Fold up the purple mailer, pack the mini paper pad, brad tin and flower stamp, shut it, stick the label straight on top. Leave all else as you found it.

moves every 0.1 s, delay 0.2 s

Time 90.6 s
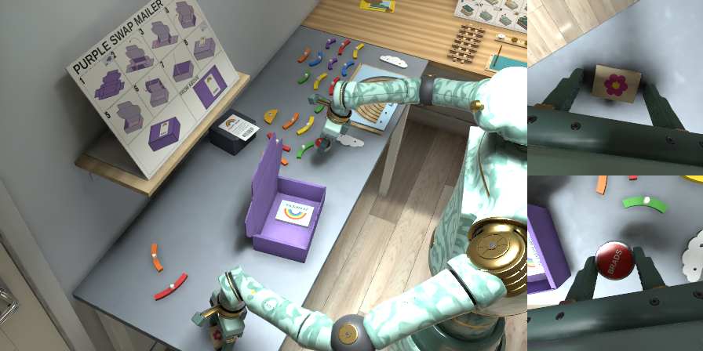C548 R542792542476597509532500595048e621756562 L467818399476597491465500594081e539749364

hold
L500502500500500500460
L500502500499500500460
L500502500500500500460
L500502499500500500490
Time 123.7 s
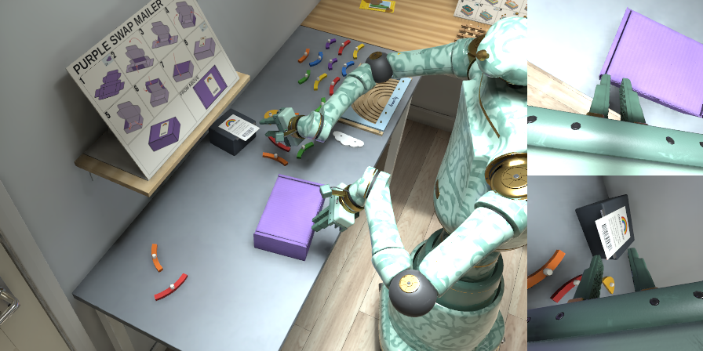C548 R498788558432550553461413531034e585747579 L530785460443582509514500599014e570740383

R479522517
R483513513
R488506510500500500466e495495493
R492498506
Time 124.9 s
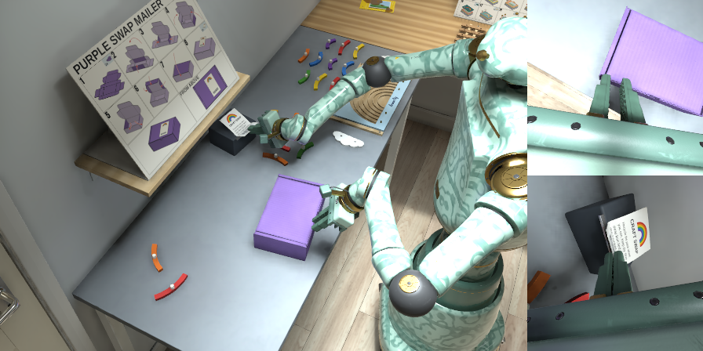C548 R487798567431549554461413530000e582747573 L530785460444582509518501598014e570740383

R527462481 L491500500494518496500
R529463476500500500500e503495511 L490501500494518496500
R525476465500497500500e499499499 L490501500494518496500
R519491455500495500500e496506487 L490501500494518496500
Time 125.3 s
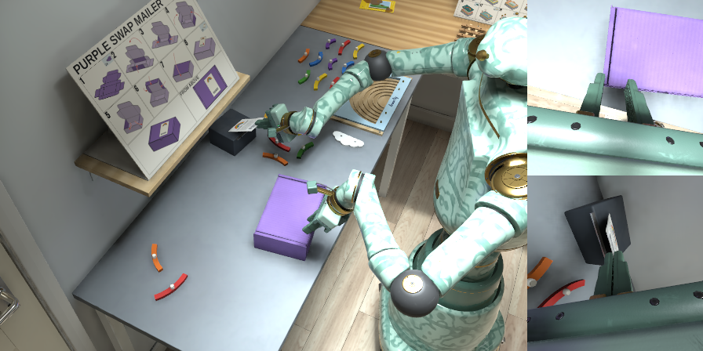C548 R494786562431550553461413531000e584745580 L525786460452586515543508590028e570737381

R517499449500494500500e495511479 L490500500493518497500
R517501447500493500500e495511476 L490501500493518497500
R517500448500493500500e495510474 L490501501494517496500
R517501448500493500500e496510472 L490501501494517496500
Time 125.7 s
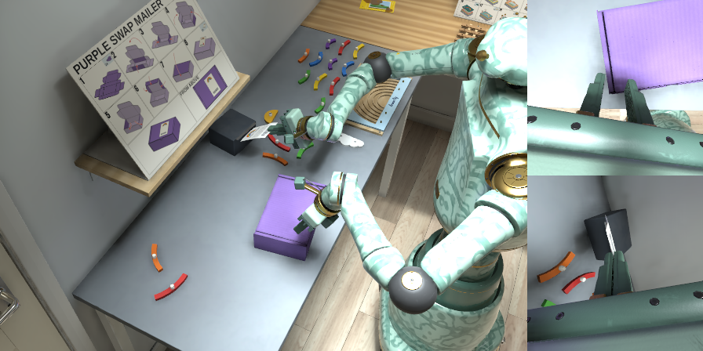C548 R502780547429550549459413529000e584747576 L521786460461590519563511577028e569735382

R517500448500493500500e496510470 L490500500494518496500
R517500448500493500500e497509470 L491501500494518497500
R516500449500493500500e497507468 L491501500493518497500
R516500449500493500500e498506467 L490501500493518496500
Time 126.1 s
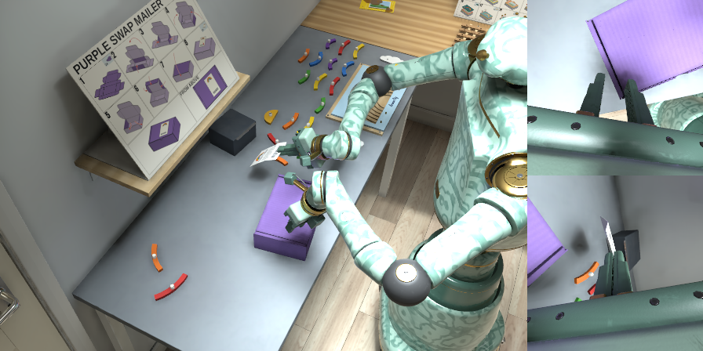C548 R509781525424550542456413524000e582751565 L517787460471594519581514557028e566733386

R517501449500493500500e500505466 L490501500494517496500
R516501450500493500500e501504466 L490501501494517496500
R513500459500494500500e501502472 L491500500494518497500
R511500470500496500500e501501479 L491501500493518497500
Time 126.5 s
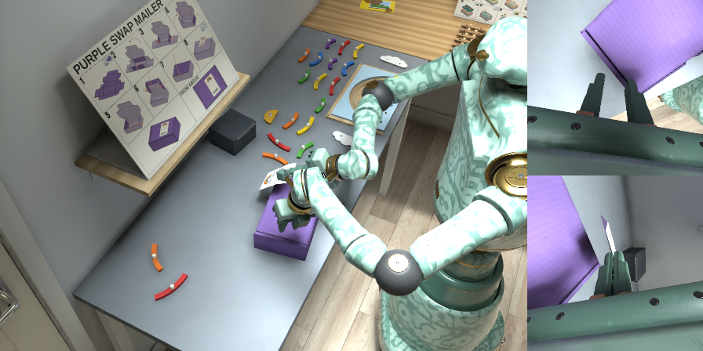C548 R516781501420550533454413519000e581754551 L512788460482597516595513530028e563733391

R506499484 L490501500493517497500
R502499495500499500500 L490501501494517496500
L490500501494517496500
L490500501494518497500
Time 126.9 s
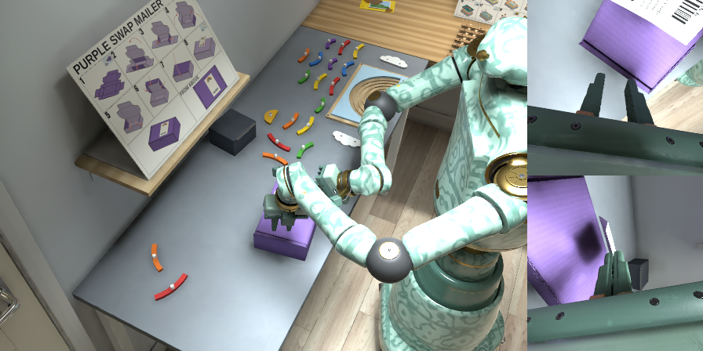C548 R520781487418550529453413516000e581754541 L508788460490599511600509503028e559732399

L491501501493518497500
L492501500494516497500
L495500500496510498500
hold
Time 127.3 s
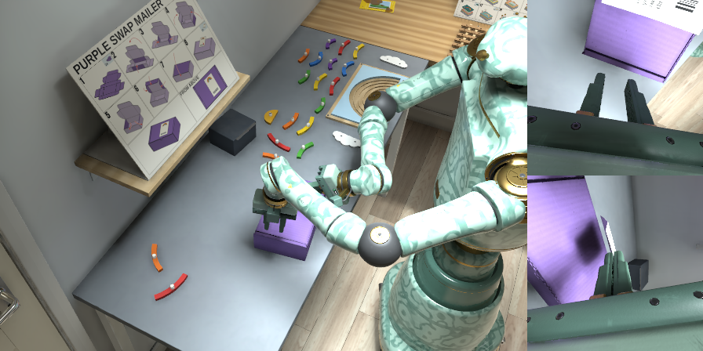C548 R520781487418550528453413516000e581754542 L503789461498600503597503476028e556731408

hold
hold
R503512500
R505523500 L501500503
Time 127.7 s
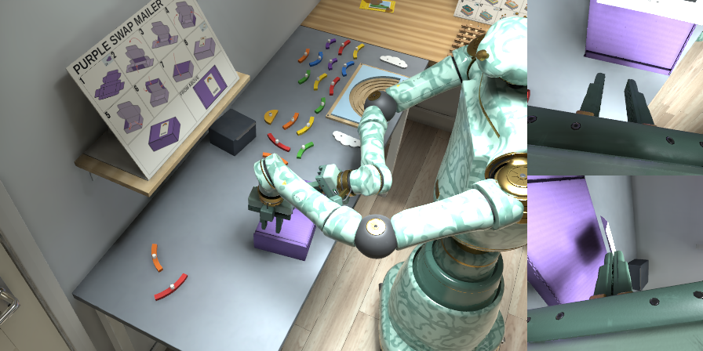C548 R520781487418550528453413516000e581754542 L502789461500600500595500468028e555731412

R508524498 L506501519
R510520497 L511503537
R511520497 L514505547
R510521498 L515509546
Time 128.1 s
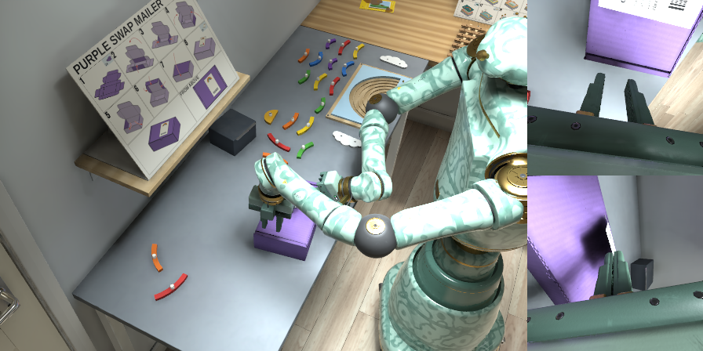C548 R522788487418550528453413516000e583757541 L503789464500600500595500468028e555731413

R507520498 L514518540
R505518498e502503497 L513527533
R503511498 L509529520
L503523506
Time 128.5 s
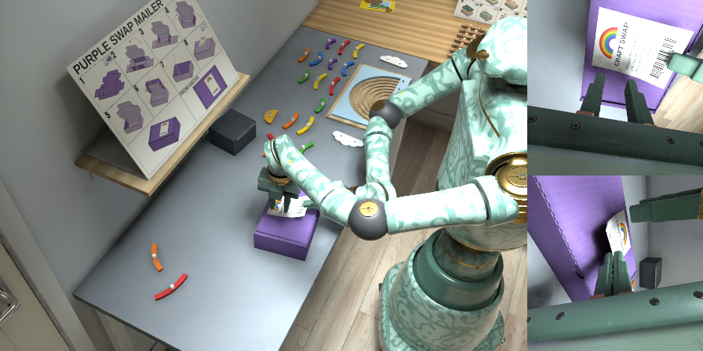C548 R525797486418550528453413516000e586761540 L508794482500600500595500468028e554734426

R501501499 L500513500
L500505499500501500500
L500505499
hold
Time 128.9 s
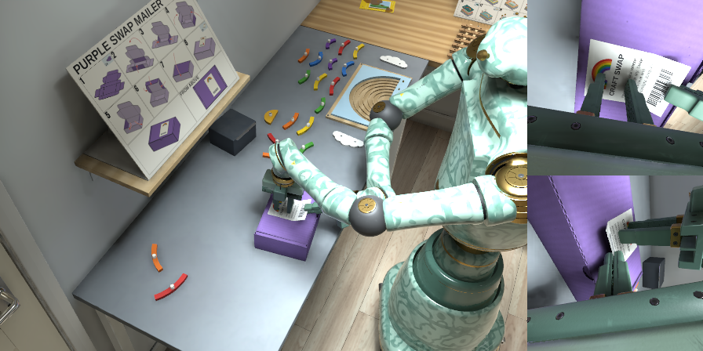C548 R526800486418549528453413516000e586761539 L511802487500600500595500468028e555738431

R501500499499500499514
R500497500
R499495500
R499495500
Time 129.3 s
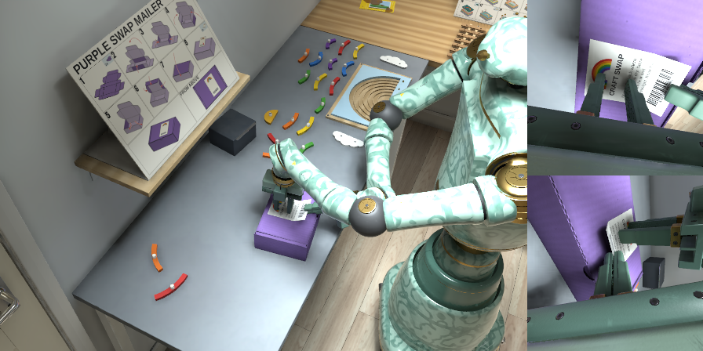C548 R526800486418550528453413516008e586761539 L511802487499600500595501467027e555738431

R502497499
R510498497
R521498493
R528493490
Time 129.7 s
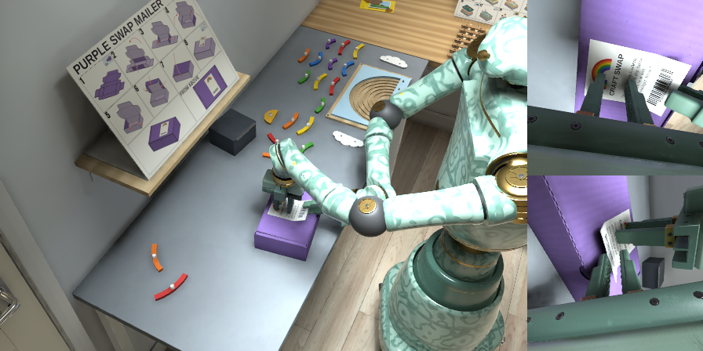C548 R526798485418550528453414516014e585761540 L511802487499600500594501467028e555738431

R530488493499501500500e514516496 L500504499
R525486511495503498500e514517511 L500498499
R519487530491506496540e515519527 L501492501
R515487541489507494540 L504492512
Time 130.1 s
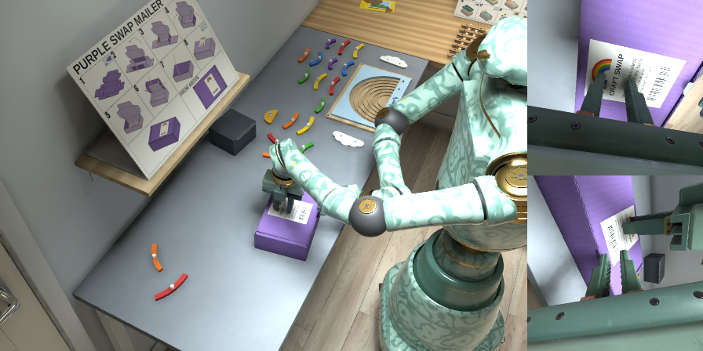C548 R537796482418551528452414517014e590767538 L511802487499600500594501467028e555738431

R515486543488508494538 L508497521
R516485543488508494500 L507505517
R514487540489507495500e524516524 L503509506
R508492525494505497500e514508515 L500501500
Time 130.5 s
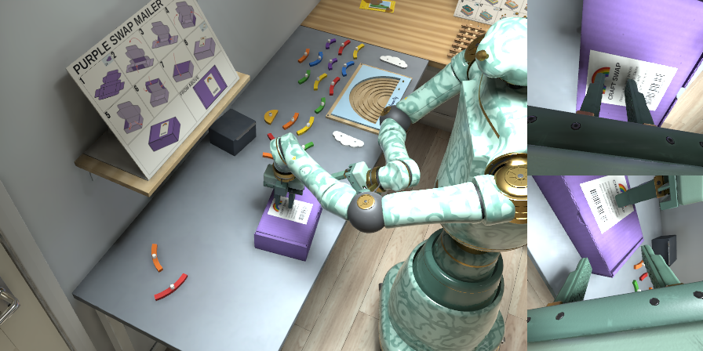C548 R544790496425561526448422534069e598775550 L512800492500600500594500467028e555737434

Re505503505 L503492498
R500500501500501500500 L518493493
L533500489
L527507491
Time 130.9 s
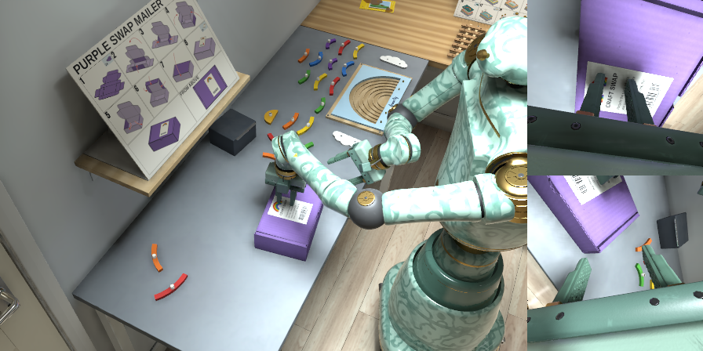C548 R548786507430567524447428545069e604779557 L513801493500600500594500467028e555738435

L511509496
R500500501 L502501500
L500492498
L496492488
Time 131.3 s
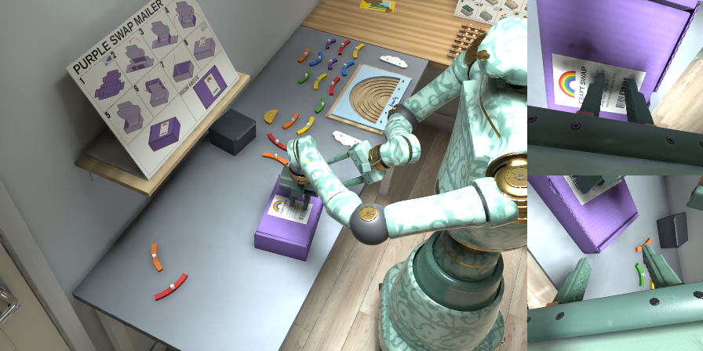C548 R549786507430567524447428546069e604779557 L522802490500600500594500467028e556739426

L493498479
L495506483
L498508493
L501491496
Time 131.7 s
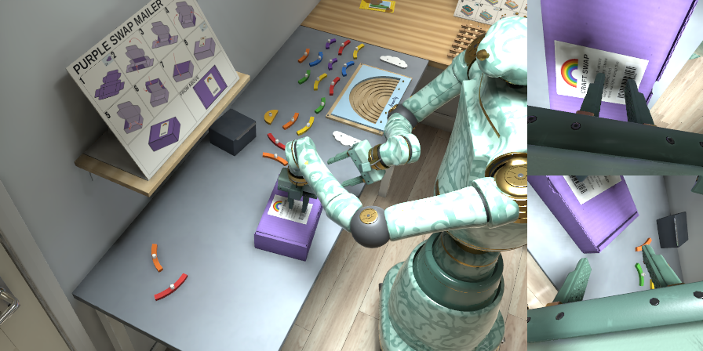C548 R549786507430567524447428546069e604779557 L521800485500600500594500467028e555738422

L502473491500500500540
L500472473500500500540
L498482457500500500537
L496487447
